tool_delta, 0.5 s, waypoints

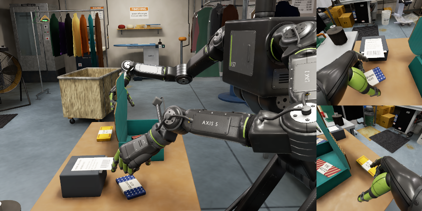R -179 347 1195, 33 84 -43, -84 6 -54, 62, tips 15 -6 125, 15 99 125, 6 44 74, -9 40 66, -22 39 60. L -88 385 693, -16 87 46, 94 -1 34, 62, tips 15 5 124, 16 -99 125, 6 -43 74, -10 -40 66, -21 -39 60. Base. Camera 458, -1 28 96, 100 2 0

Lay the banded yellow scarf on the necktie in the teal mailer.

R491607552488499506501t500500500m500500499l500501499 L495488532508505490500t500500500i499499499m500500499r500500500l500500500 B500500500
